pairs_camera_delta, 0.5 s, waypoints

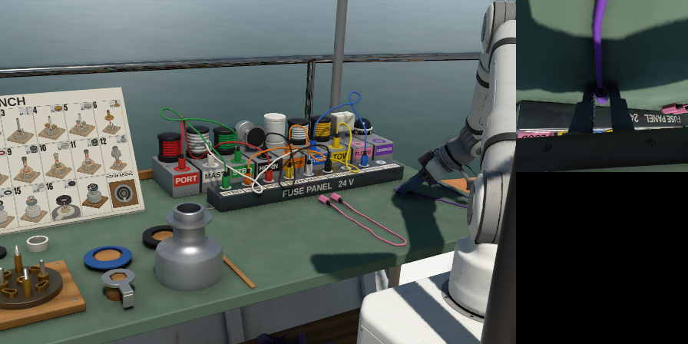R 381 42 1590, -67 55 50, -41 29 -86, 16. Camera 1429, 3 -94 -34

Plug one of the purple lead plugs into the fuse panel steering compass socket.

position x=-1 y=-153 z=-80 rotation rx=+6.5 ry=+22.8 rz=+13.3 grip=-16
